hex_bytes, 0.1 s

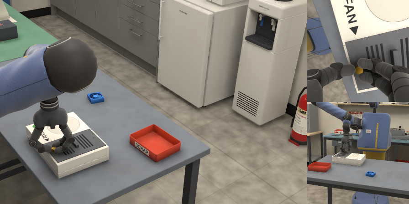R -306 950 1249, 0 100 -1, 95 0 32, 5, tips 0 -17 158, 15 9 160, -15 12 160. Camera 1020, 2 51 86, 100 -5 0

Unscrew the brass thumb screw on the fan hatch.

8008087FA80B802A1EED48007EB802800817800800811803
